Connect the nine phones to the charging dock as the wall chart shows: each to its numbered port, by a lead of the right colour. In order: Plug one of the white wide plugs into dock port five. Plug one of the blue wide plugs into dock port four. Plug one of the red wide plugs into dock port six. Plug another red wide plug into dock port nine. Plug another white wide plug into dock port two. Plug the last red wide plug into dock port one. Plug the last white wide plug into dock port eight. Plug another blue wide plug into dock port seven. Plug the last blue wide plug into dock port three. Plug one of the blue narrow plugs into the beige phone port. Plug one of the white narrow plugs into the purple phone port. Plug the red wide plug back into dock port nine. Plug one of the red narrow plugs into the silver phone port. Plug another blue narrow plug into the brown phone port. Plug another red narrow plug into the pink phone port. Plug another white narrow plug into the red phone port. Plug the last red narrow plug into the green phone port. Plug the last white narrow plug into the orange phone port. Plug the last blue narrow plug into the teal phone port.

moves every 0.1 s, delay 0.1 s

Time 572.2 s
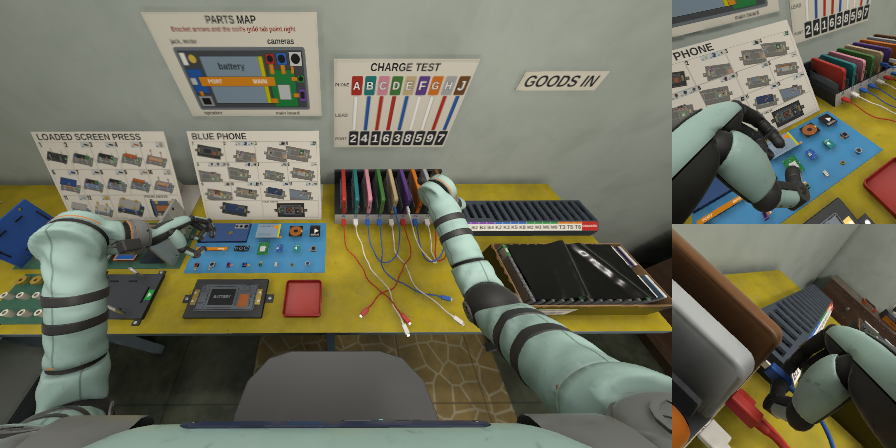C552 R596643373508598520598489513000t516531590i516544591m505537553e578608286 L433609323557582492485500401014t514479591i514442591m506463562e404616244 E500549

Rt500506497i501493496
R500500500
hold
R500499500m500500501
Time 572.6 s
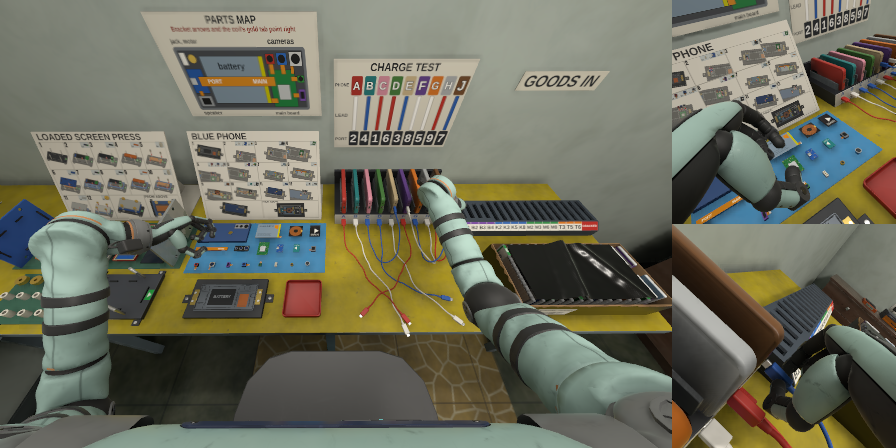C552 R596643373508598520598489513000t516530590i516545592m505538552e578608286 L433609323557582492485500401014t514479591i514442591m506463562e404616244 E500549

R500498501t501508496i502491494
Rt501510495i502490493
Rt502511494i503488492
Rt502513493i503487491
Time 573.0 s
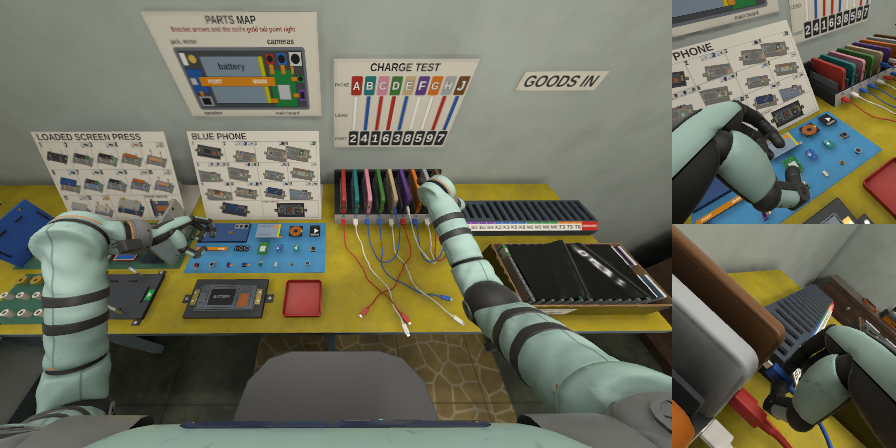C552 R596643374508598520598489513000t516531590i516545591m505538553e578608287 L433609323557582492485500401014t514479591i514442591m506463562e404616244 E500549

Rt502515492i503485490
Rt502519489i504482486
Rt504523484i506479481
R500499499i506478480
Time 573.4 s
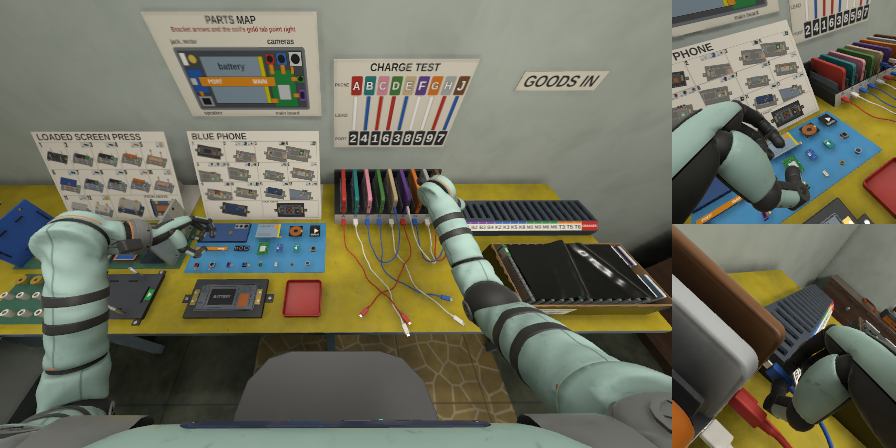C552 R596643374508598520598489513000t516531589i516545591m505538553e578608287 L433609323557582492485500401014t514479591i514442591m506463562e404616244 E500549

Rt504523483i506477479
R500499499
hold
R500499499
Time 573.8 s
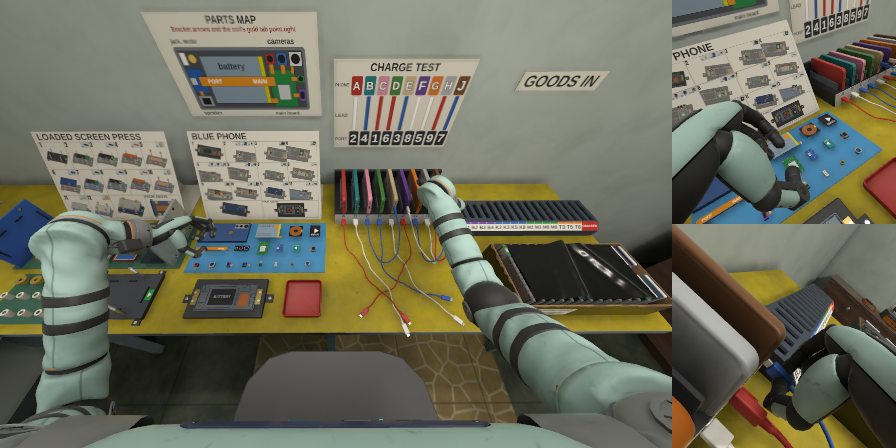C552 R596643373508598520598489513000t517532589i516545591m505538553e578608286 L433609323557582492485500401014t514479591i514442591m506463562e404616244 E500549

R501500499t503521486i506479482
Rt502520487
R500499500t502517490i505482486m500500499
R500499501t501513493i504485489m500500498
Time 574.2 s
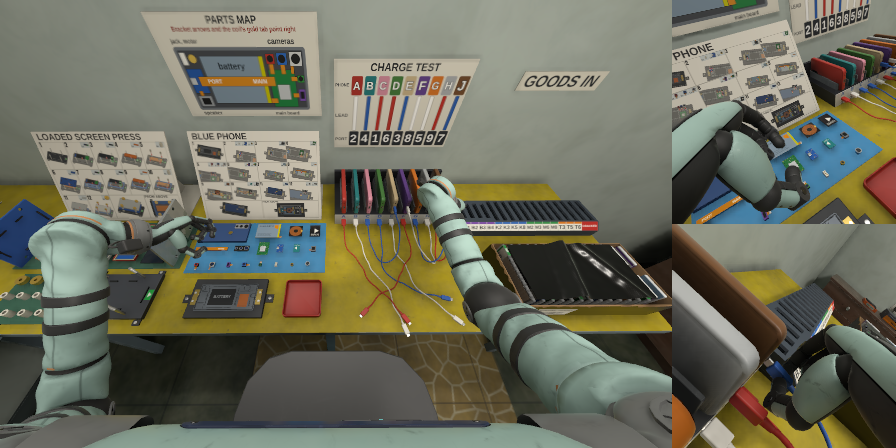C552 R596644373508598520598489513000t517532589i516545591m505538553e578608286 L433609323557582492485500401014t514479591i514442591m506463562e404616244 E500549

Rt501511495i503486491m500500499
R500498501t501514492i504484488
R500498501t502517490i504482486m500500501
Rt503520487i505480483
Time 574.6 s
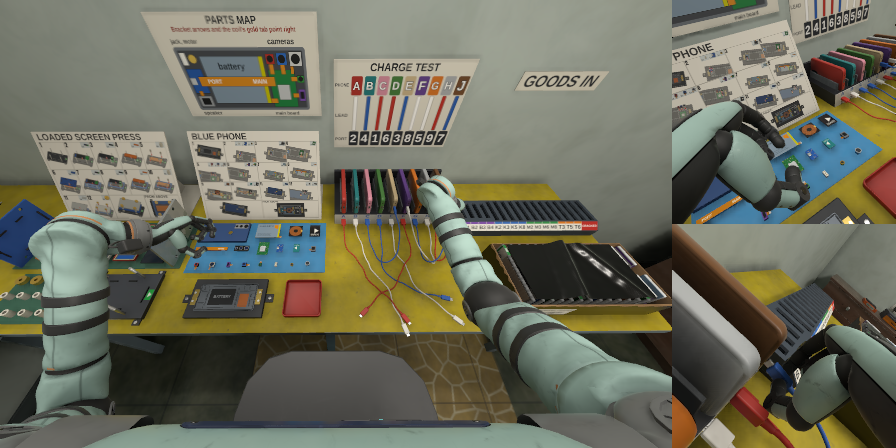C552 R596644374508598520598489513000t516531590i516545592m505538551e577608287 L433609323557582492485500401014t514479591i514442591m506463562e404616244 E500549

Rt504522486i506478481
Rt504523483i506477478
hold
R500498499
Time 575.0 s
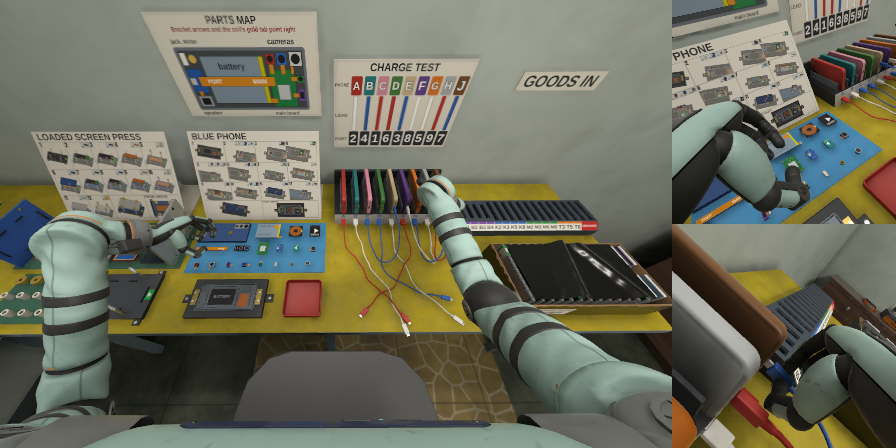C552 R596644374508598520598489513000t516532589i516544592m505538552e577608287 L433609323557582492485500401014t514479591i514442591m506463562e404616244 E500549

R500498498499501500500t503523484
R500498498496503498500
R500498498492504496500t503521486i506478480
R499497499489505495500t503518490i505480484
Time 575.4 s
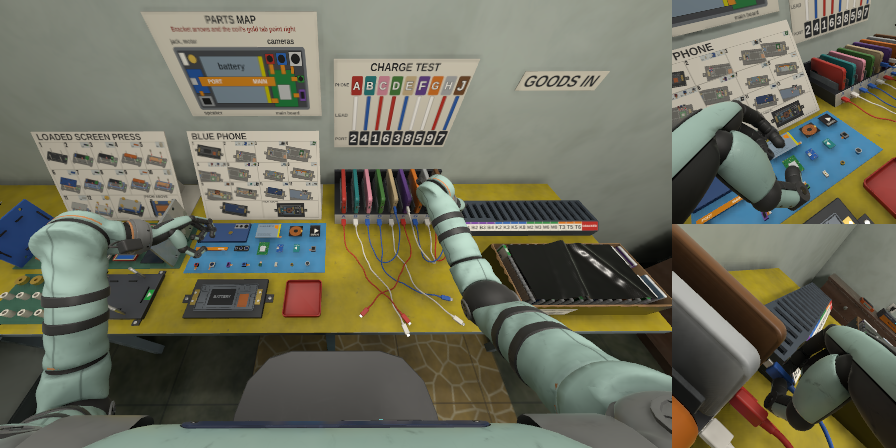C552 R596643373510598518599488512000t516532589i516545592m505538552e576607288 L433609323557582492485500401014t514479591i514442591m506463562e404616244 E500549

R499497499489505496500t502515492i504483487
R500498499493503497500t502517490i505481484
R501499499498501499500t503520487i506479481
Rt502517490i505482485
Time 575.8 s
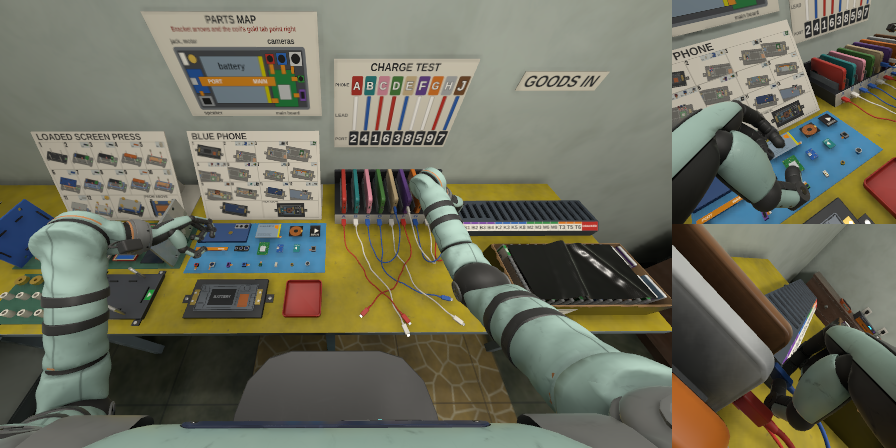C552 R596643372517599503598483507000t516532590i516545592m505538552e572602294 L433609323557582492485500401014t514479591i514442591m506463562e404616244 E500549

Rt502513494i504485489m500500499
Rt501510496i503487491
Rm500499500
Rt501511495m500500501
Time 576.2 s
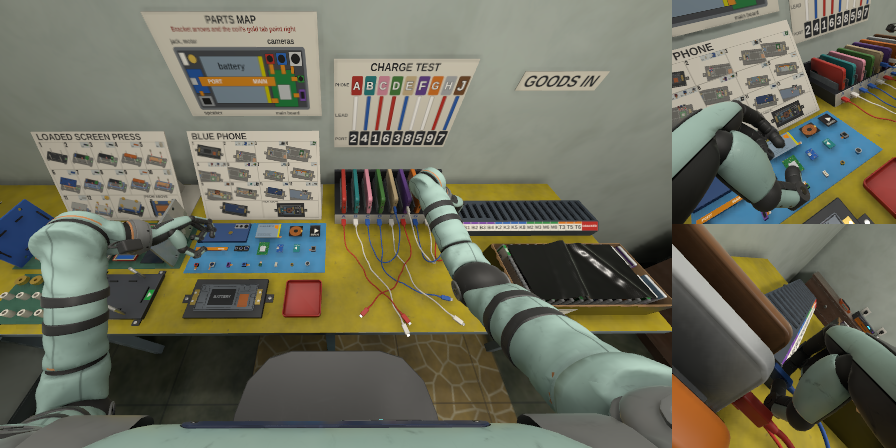C552 R596643372516599503598484507000t516531590i516544592m505538551e572602294 L433609323557582492485500401014t514479591i514442591m506463562e404616244 E500549

hold
hold
R501498500
hold
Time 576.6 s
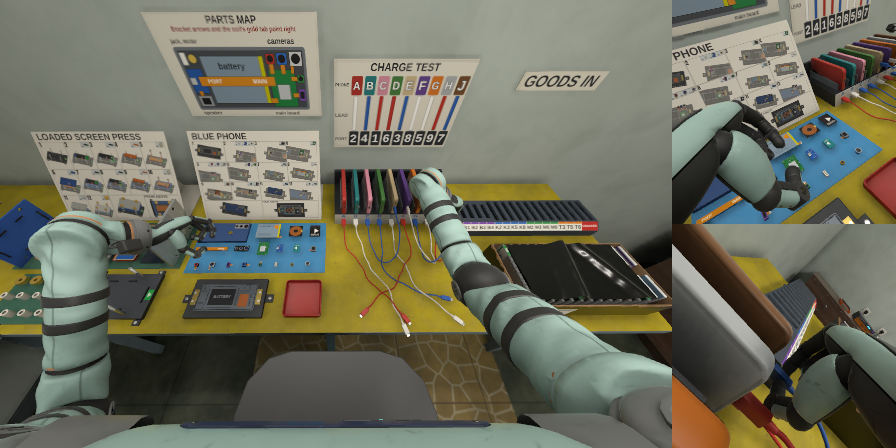C552 R596643372516599503598484507000t516531590i516544592m505538552e572602294 L433609323557582492485500401014t514479591i514442591m506463562e404616244 E500549

hold
R500499501t502514492i504485488
Rt502517490i504483486
R500498501t503519488i505481484
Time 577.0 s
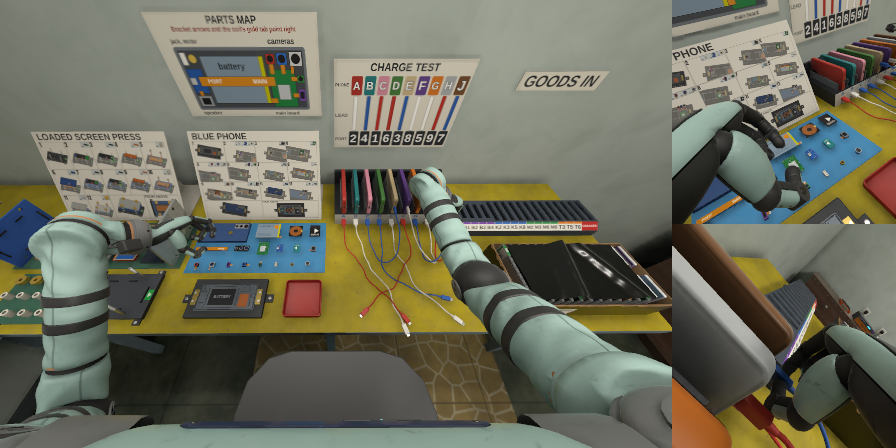C552 R596643373516599503598484507000t515531590i516544592m505538552e572602295 L433609323557582492485500401014t514479591i514442591m506463562e404616244 E500549

R500498502t504521486i506479481
R499498502t504523484i506478479
Rt505524483i507477477
hold
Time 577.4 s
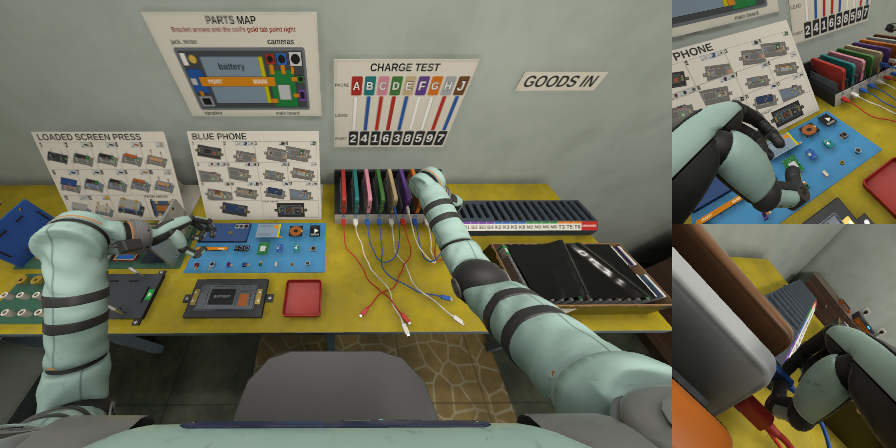C552 R596643373516599503598484507000t515532590i516544592m505538552e572601295 L433609323557582492485500401014t514479591i514442591m506463562e404616244 E500549

Rt505523484
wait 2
R500498501
R500498500
hold
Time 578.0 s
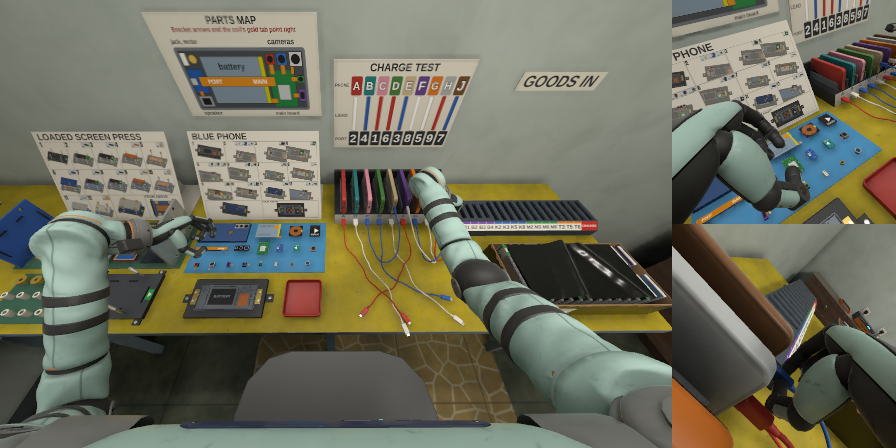C552 R596643373516599503598484507000t515532590i516544592m505538552e572601295 L433609323557582492485500401014t514479591i514442591m506463562e404616244 E500549

hold
R500497500
hold
hold
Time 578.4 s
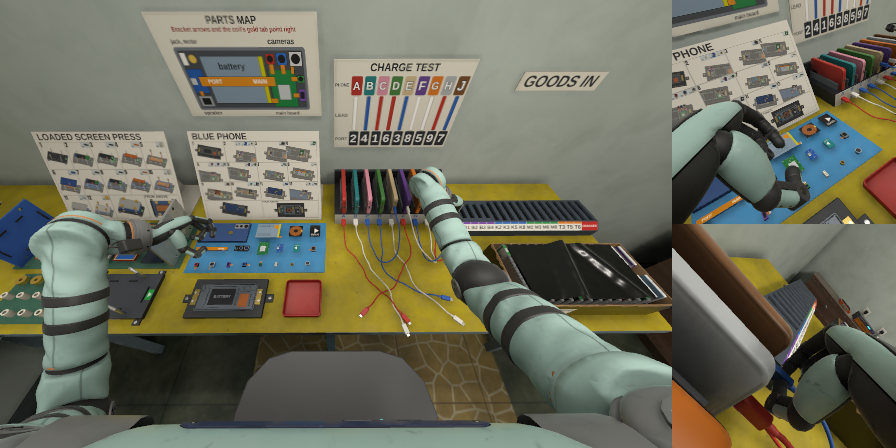C552 R596642373516599503598484507000t515532590i516544592m505538552e572602295 L433609323557582492485500401014t514479591i514442591m506463562e404616244 E500549

R500498501
R500498502
hold
hold
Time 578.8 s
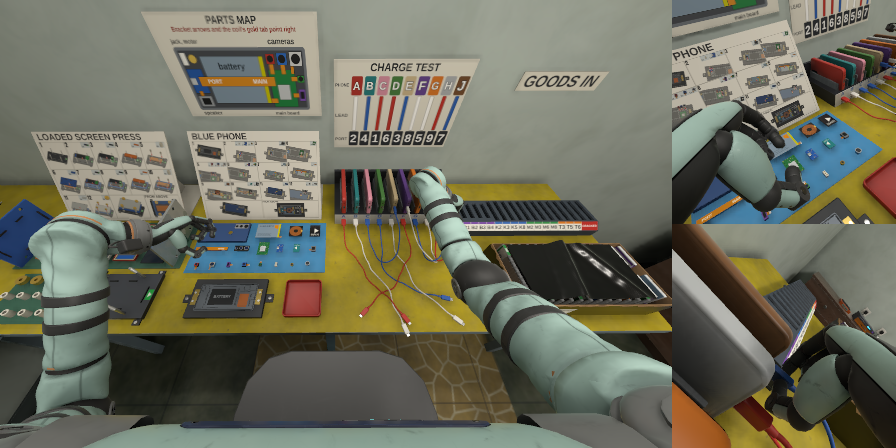C552 R596643373516599503598484507000t515532590i516544592m505538552e572601295 L433609323557582492485500401014t514479591i514442591m506463562e404616244 E500549

R499498502
hold
hold
R500498500
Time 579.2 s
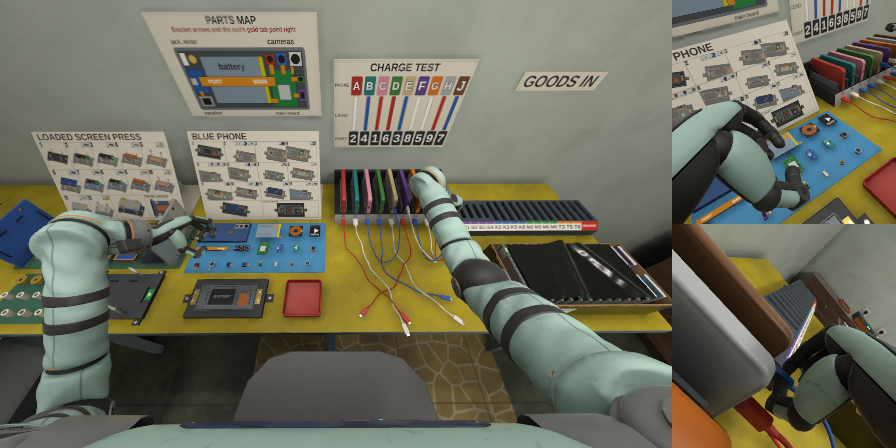C552 R596643374516599503598484507000t515532590i516544592m505538552e572601296 L433609323557582492485500401014t514479591i514442591m506463562e404616244 E500549

R500498499
hold
R500498499
hold
